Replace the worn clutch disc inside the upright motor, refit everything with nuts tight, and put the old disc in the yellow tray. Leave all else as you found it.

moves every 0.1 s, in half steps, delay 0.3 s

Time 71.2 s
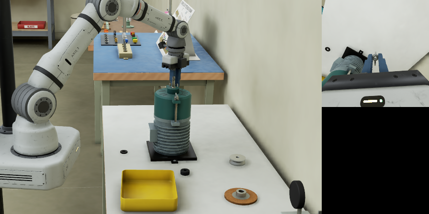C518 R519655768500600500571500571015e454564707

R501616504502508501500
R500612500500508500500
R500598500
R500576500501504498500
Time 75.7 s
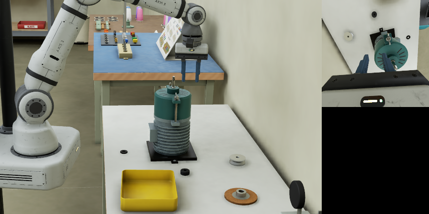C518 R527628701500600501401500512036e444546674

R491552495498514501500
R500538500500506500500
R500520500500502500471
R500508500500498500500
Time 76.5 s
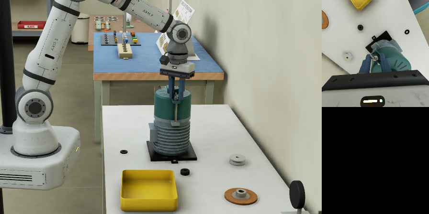C518 R518641695500600500411500545020e437543670

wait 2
R500498500500456500500
R500498500500412500500
R499498502500390500500
R499498502500388500500
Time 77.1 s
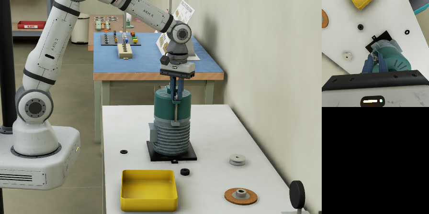C518 R518641695500600500410500544014e437543670

R499498502500386500500
R499498502500386500500
R498498501500386500500
R498498501500388500500
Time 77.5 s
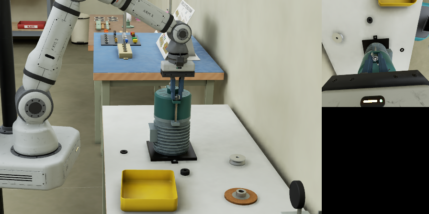C518 R518641694500600500406500467014e438543670

R498498501500388500500
R498498499500386500500
R498498499500386500500
R498498499500388500500
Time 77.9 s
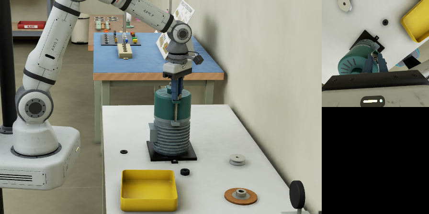C518 R518641695500600500450500413014e438543670

R498498499500388500500
R498498499500388500500
R498498499500386500500
R498498499500386500500
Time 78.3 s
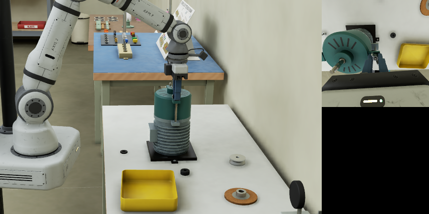C518 R518641695500600500528500404014e438543670

R498498499500388500500
R498498499500388500500
R498498499500386500500
R498498499500386500500
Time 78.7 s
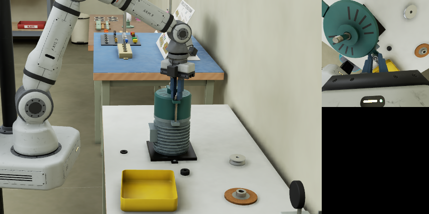C518 R518641695500600500589500454014e438543670

R498498499500388500500
R500498500500388500500
R500498500500388500500
R500498500500386500500
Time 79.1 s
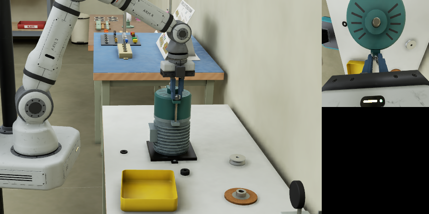C518 R518641695500600500595500532014e437543670

R500498500500386500500
R500498500500394500529
R500498500500432500500
hold
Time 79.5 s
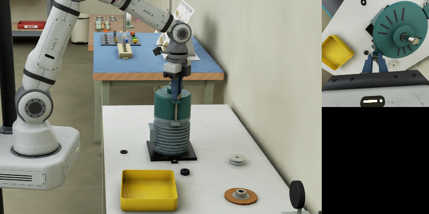C518 R518641695500600500543500590014e438543670

R500500500500496500500
hold
hold
R500500500500508500500
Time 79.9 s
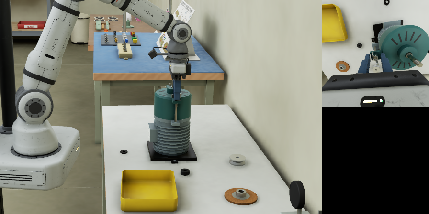C518 R518641695500600500494500600037e437543670

R500500500500546500500
R500500500500588500500
R498500499500612500500
R498500499500616500500
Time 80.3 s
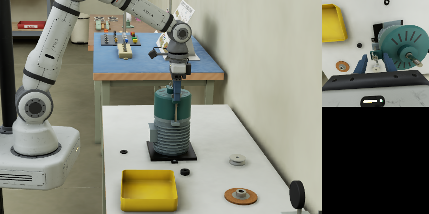C518 R518641695500600500495500600043e438543670

R500498500500616500500
R500498500500616500500
R500500500500618500500
R500500500500618500500
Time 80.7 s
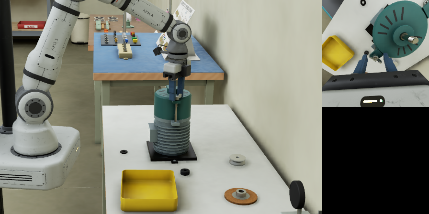C518 R518641695500600500562500579043e437543670

R500500500500616500500
R500500500500616500500
R500500500500616500500
R500500500502616501500
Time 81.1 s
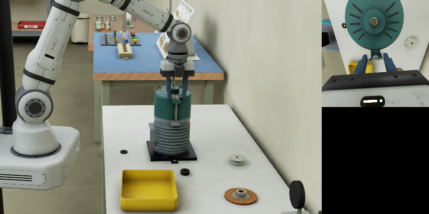C518 R518641695500600500600500507043e437543670

R500500500502616501500
R500498500500616500500
R500498500500616500500
R500500500500618500500
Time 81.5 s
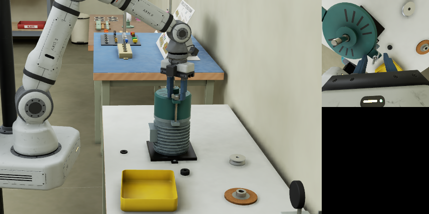C518 R518641695500600500573500431043e437543670

R499500498500618500500
R500500500502616501500
R500500500502616501500
R500500500500616500500
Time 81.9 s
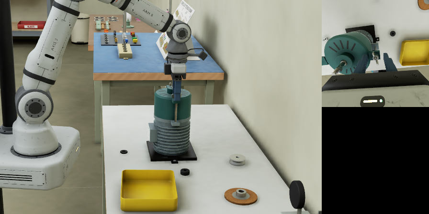C518 R518641695500600500498500400043e437543670

R500500500500616500500
R500498500500616500500
R500498500502618501500
R500500500500616500500
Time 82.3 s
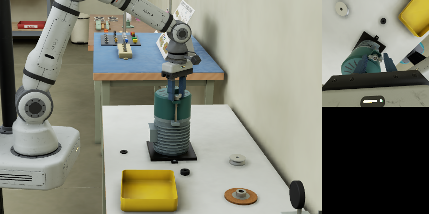C518 R518641695500600500425500434043e437543670

R498500499500616500500
R498500499500616500500
R500500500502614501500
R500500500500606500464
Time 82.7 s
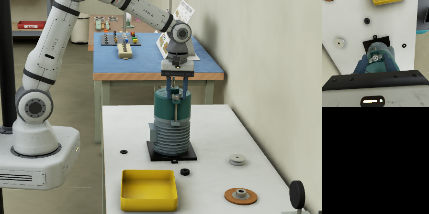C518 R518641695500600500401500512043e437543670

R500500500500570500500
R500498500500530500500
hold
R500500500
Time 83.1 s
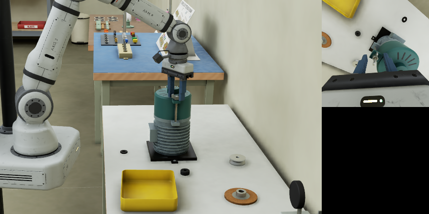C518 R518641694500600500439500579043e437543670

R499500502500500500500
R500500500
hold
hold
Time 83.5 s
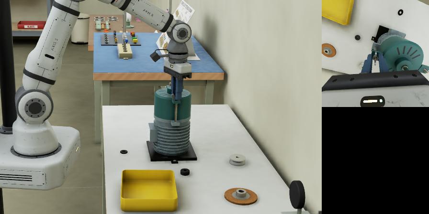C518 R518641695500600500450500587016e437543670

R500500500500454500500
R500500500500408500500
R500500500500386500500
R500500500500384500500
R500500500500382500500
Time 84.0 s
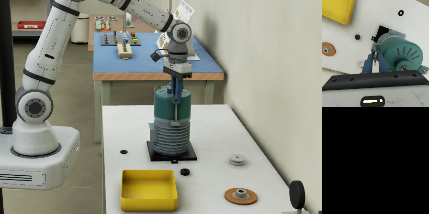C518 R518641695500600500434500575015e437543670

R500500500500382500500
R500500500500384500500
R498500499501384498500
R498500499501384498500
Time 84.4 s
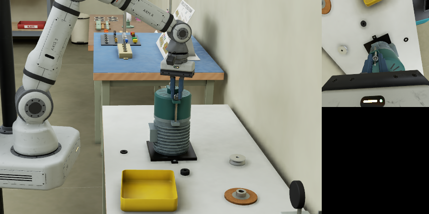C518 R518641695500600500401500512015e438543670

R498500499500382500500
R498500499498382499500
R498500499498384499500
R498500499500384500500
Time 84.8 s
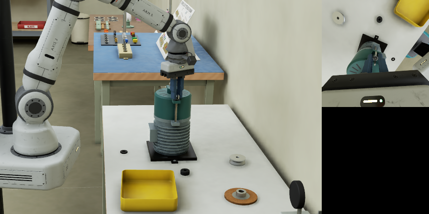C518 R518641695500600501424501435015e437543670

R498500499499384502500
R498500499500384500500
R498500499500382500500
R498500499498382499500
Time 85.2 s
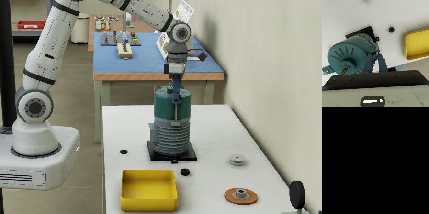C518 R518641695500600500497500400014e437543670

R498500499498384499500
R500500500500384500500
R500500500500384500500
R498500499500382500500
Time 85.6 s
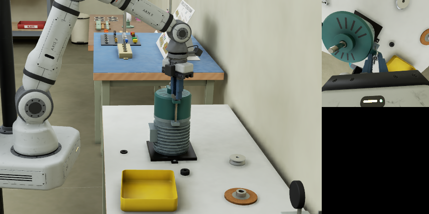C518 R518641695500600500572500431014e437543670

R498500499498382499500
R498500499498384499500
R498500499500384500500
R498500499500384500500
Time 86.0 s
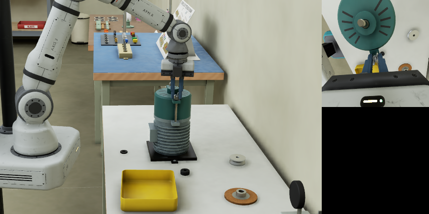C518 R518641695500600500600500507014e437543670

R498500499500382500500
R498500499500382500500
R498500499500390500529
R498500499500430500500
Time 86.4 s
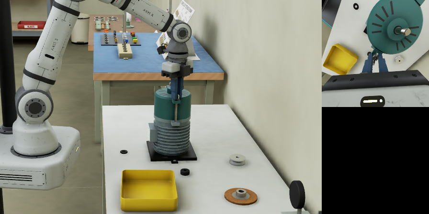C518 R518641695500600500562500578014e437543670

R498500499500472500500
hold
hold
hold
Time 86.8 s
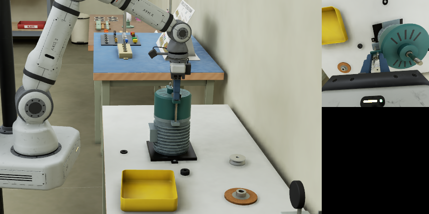C518 R518641695500600500496500600024e437543670

R500500500500508500500
R500500500500546500500
R500500500500590500500
R500498500500612500500
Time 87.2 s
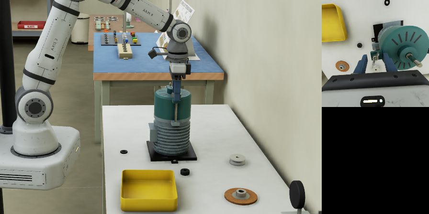C518 R518641695500600500493500600043e437543670

R500498500500616500500
R500500500500616500500
R500500500500616500500
R500500500500616500500
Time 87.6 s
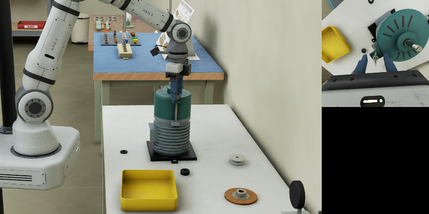C518 R518641695500600500553500585043e437543670

R500500500500616500500
R500500500500618500500
R500500500500618500500
R500500500500616500500
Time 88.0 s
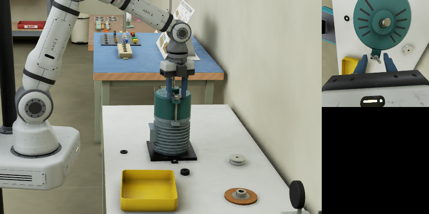C518 R518641695500600500596500528043e437543670

R500500500502616501500
R500498500502616501500
R500498500500616500500
R500500500500616500500
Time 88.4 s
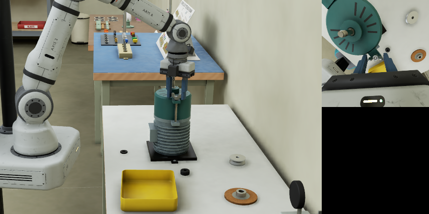C518 R518641695500600500585500448043e437543670

R500500500500616500500
R500500500502616501500
R500500500502616501500
R498500499500618500500
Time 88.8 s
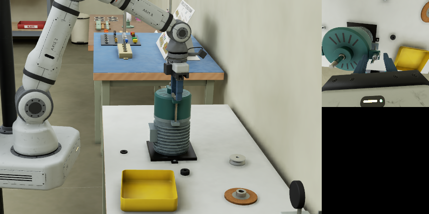C518 R518641695500600500519500402043e437543670

R498500499499618502500
R500498500500616500500
R502500501500616500500
R500500500500616500500
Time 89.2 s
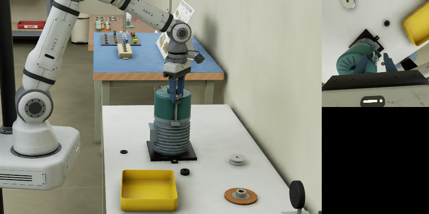C518 R518641695500600500432500427043e437543670

R500500500502616501500
R500498500500616500500
R498498499500616500500
R500500500500614500500
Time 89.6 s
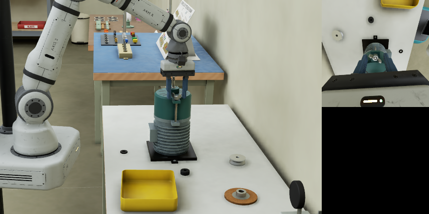C518 R518641695500600500400500491043e437543670

R500500500500606500464
R500500500500570500500
R500500500500530500500
R500500500500508500500
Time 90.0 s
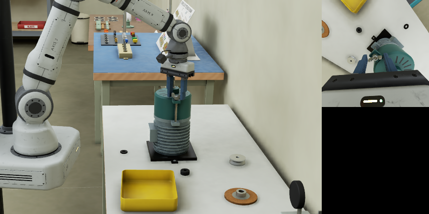C518 R518641695500600500425500567043e437543670

R500500500
hold
hold
hold
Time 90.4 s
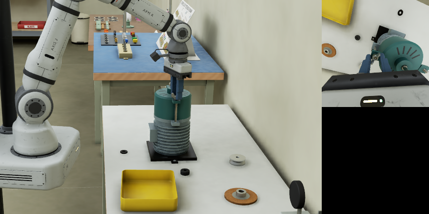C518 R518641695500600500451500587020e437543670

hold
R500500500500454500500
R500500500500406500500
R500498500500384500500
R500498500500384500500
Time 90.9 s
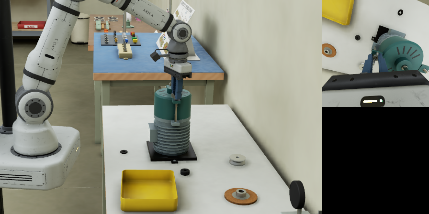C518 R518641695500600500451500587014e437543670

R500500500501384498500
R500500500501384498500
R500500500500384500500
R500500500500382500500
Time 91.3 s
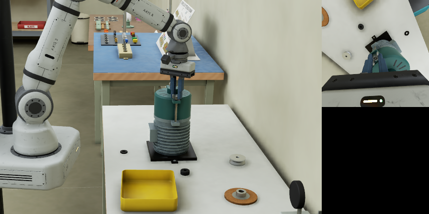C518 R518641695500600500405500532014e437543670

R500500500500382500500
R498500499500384500500
R498500499500384500500
R498500499500384500500
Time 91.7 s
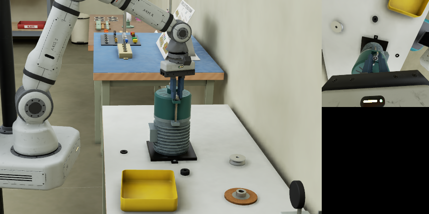C518 R518641695500600500413500451014e437543670

R498498499500382500500
R498498499501382498500
R498498499501384498500
R498498499498384499500
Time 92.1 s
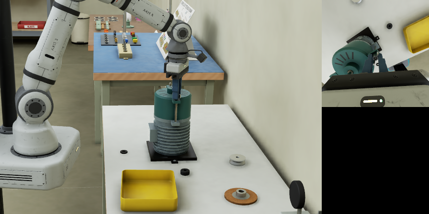C518 R518641695500600500487500401014e437543670

R498500499498382499500
R498500499500382500500
R498500499500384500500
R498500499500384500500
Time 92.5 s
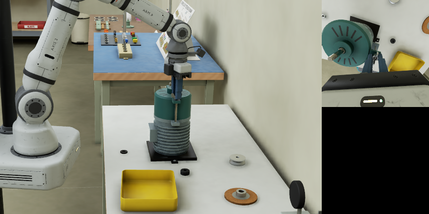C518 R518641695500600500556500417014e437543670

R498500499500384500500
R500500500498382499500
R500500500498382499500
R500500500500384500500
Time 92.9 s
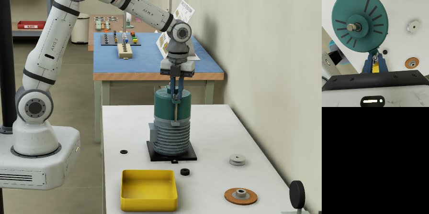C518 R518641695500600500599500486014e437543670

R500500500500384500500
R500498500500384500500
R500498500500382500500
R500498500501390498529
